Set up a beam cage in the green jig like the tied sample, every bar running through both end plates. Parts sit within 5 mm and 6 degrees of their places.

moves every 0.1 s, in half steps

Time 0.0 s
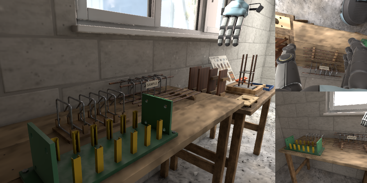C514 R613496480500600500440500420153t500408676i530590678m500590678r470590678e637344404

hold
R491500498t500503500i500497500m500497500r500497500
R480502494t500507500i500493500m500493500r500493500
R454504487498502500500t500510500i500490500m500490500r500490500
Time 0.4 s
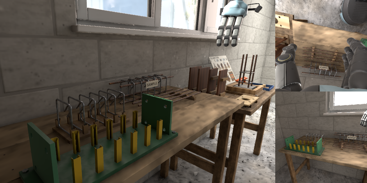C514 R610496480500600500440499420149t500412677i530585679m500585679r470585679e636343404

R429506482497502503500t500511499i500489499m500489499r500489499
R407506477497502503500t500509499i500490499m500490499r500490499
R396508473497502503500t500508500i500490500m500490500r500490500
R392508472497502503500t500507500i500490500m500490500r500490500
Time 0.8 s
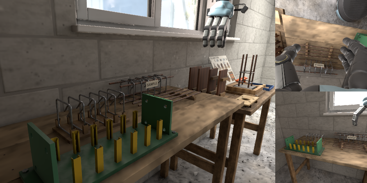C514 R591498475498600497439497421126t500423676i530572678m500572678r470572678e628341408

R390508472497504503500t500506500i500489500m500489500r500489500
R390508472497504503500t500507500i500488500m500488500r500488500
R390508472495502505500t500507499i500488500m500488500r500488500
R389510470495502505500t500508499i500488500m500488500r500488500
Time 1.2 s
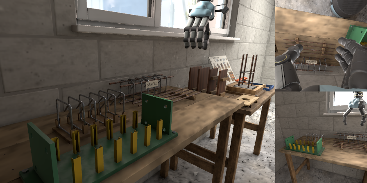C514 R569500469496600494437493422104t500431676i530558678m500558678r470558678e616340414

R392510472t500509500i500488500m500488500r500488500
R390510472497504503500t500509500i500488500m500488500r500488500
R390508472495504503500t500510500i500488500m500488500r500488500
R392508472495502505500t500511500i500488500m500488500r500488500
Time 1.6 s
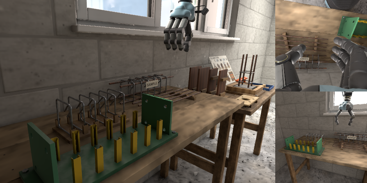C514 R546502463494599492436490424080t500441676i530544678m500544678r470544678e603341419

R392508472497502505500t500511500i500488500m500488500r500488500
R391508470497502505500t500510500i500488500m500488500r500488500
R389508470497504503500t500511500i500488500m500488500r500488500
R392512472497504503500t500511500i500488500m500488500r500488500
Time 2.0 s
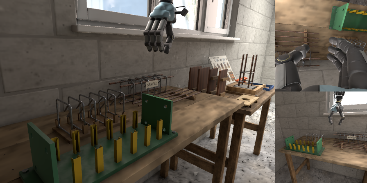C514 R524504457491599490434486426054t500453676i530530678m500530678r470530678e589343423

R394512473497502505500t500512500i500488500m500488500r500488500
R396516473497502505500t500512500i500495500m500495500r500495500
R400520474497502505500t500512500i500495500m500495500r500495500
R403524476497502503500t500512500
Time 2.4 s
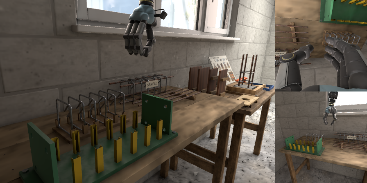C514 R503507451489599487433483427033t500466676i530522678m500522678r470522678e575347427

R407526477497502503500t500513500
R413528478497502505500t500501500
R420530478497502505500t500508497i500495498m500495498r500495498
R433524484498502502500t500502500i500499500m500499500r500499500
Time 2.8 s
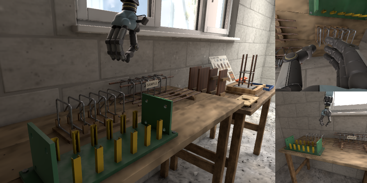C514 R485513447486598485433480429021t500474675i530518677m500518677r470518677e563355429

R452518488t500505500
R474510493500502502500i500502501m500502501r500502501
Rt500504499i500499500m500499500r500499500
R500498500t500512496i500494498m500494498r500494498
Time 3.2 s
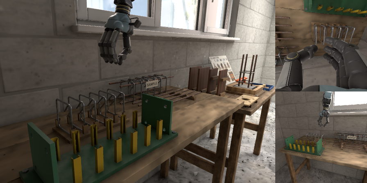C514 R480515445486598485432479430019t500477676i530519678m500519678r470519678e558357429

Rt500501500i500501500m500501500r500501500
hold
hold
R502502500
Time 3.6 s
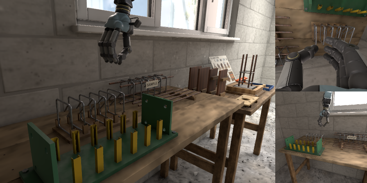C514 R480515445485598485432479430017t500479675i530519678m500519678r470519678e558357429

R502510500e502512502
R500526500e502528502
R500542500e500542502
R500548500e498546500
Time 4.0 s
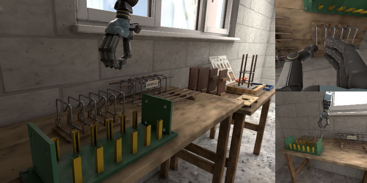C514 R480521445486598485432479430018t500478675i530519678m500519678r470519678e558362430

R500548500e498548500
R500546500e500546500
R500542500e500544500
R500542500e500542500
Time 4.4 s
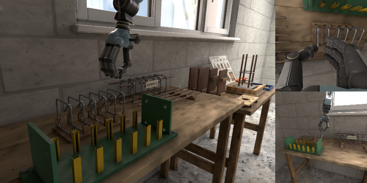C514 R480531445485598485432479430018t500478675i530519678m500519678r470519678e558372430

R500538498e500538500
R500524500e503528497
hold
hold
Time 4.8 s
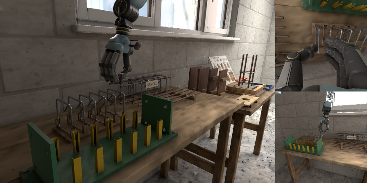C514 R480535445485598485432479430018t500478675i530519678m500519678r470519678e559378429

hold
R500502498
hold
R500506500
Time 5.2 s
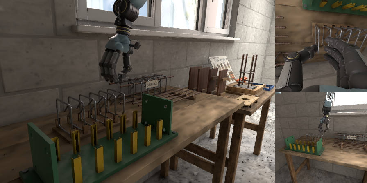C514 R480535445485598485432479430018t500478675i530519678m500519678r470519678e558378429

R500518500
R498534500
R494550501
R496552501500502500500t500502500i500497500m500497500r500497500
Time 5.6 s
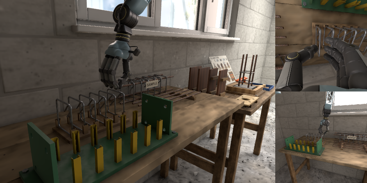C514 R480541446486598485432479430018t500478675i530519678m500519678r470519678e557383430

R498542498t500504500i500495500m500495500r500495500
R500524500
R500510500t500504500i500495500m500495500r500495500
Rt500504500i500495500m500495500r500495500
